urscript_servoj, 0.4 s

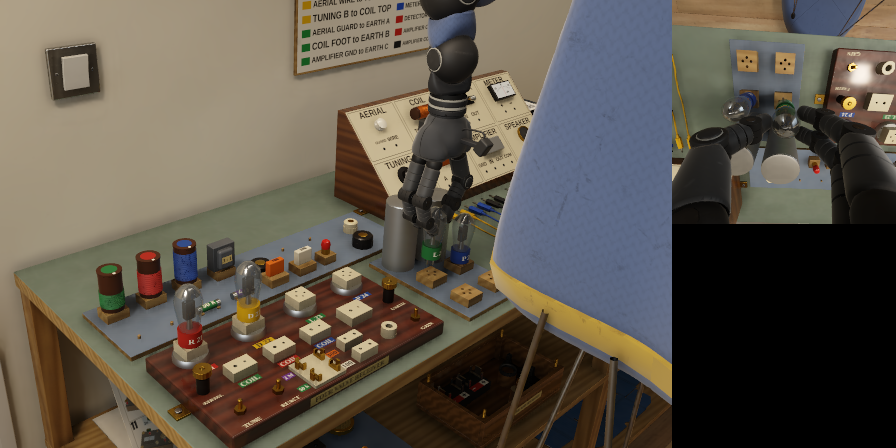R joints 94 47 -118 129 -69 -13 79, 533 -235 135, -1 0 -100, 0 100 0, 30, tips 0 -27 176, 15 26 178, -15 25 177. Torso joints 860. Base. Camera -165 665 670, 65 -62 -44, -68 -73 4
servoj([1.6355, 0.8185, -2.0598, 2.2564, -1.1963, -0.2342, 1.3859])
rq_move(205)
set_thumb([0.000, -0.027, 0.176])
set_index([0.015, 0.026, 0.178])
set_middle([-0.015, 0.025, 0.177])
set_torso([0.860])
set_base([0.000, 0.000, 0.0000])

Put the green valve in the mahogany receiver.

servoj([1.6536, 0.6814, -1.9910, 2.2389, -1.2421, -0.1677, 1.5182])
rq_move(233)
set_thumb([0.000, 0.010, 0.158])
set_index([0.015, -0.005, 0.165])
set_middle([-0.015, -0.003, 0.166])
set_base([0.000, 0.000, -0.0003])
